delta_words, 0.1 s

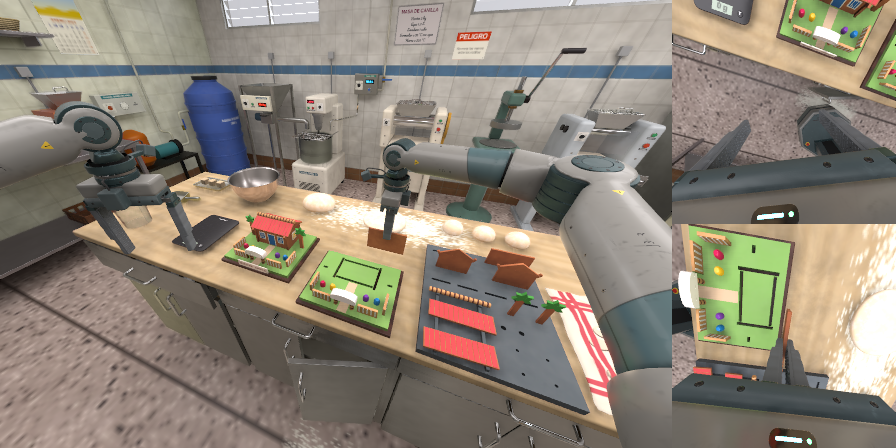R 167 445 573, 1 100 0, 37 0 93, 6. L -409 341 396, 0 100 0, 100 0 9, 128. Base. Camera 593, 0 58 82, 100 0 0

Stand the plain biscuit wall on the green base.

R left 55 down 27 near 9 tipaway 0 close 6 L tipaway 0 B500500500
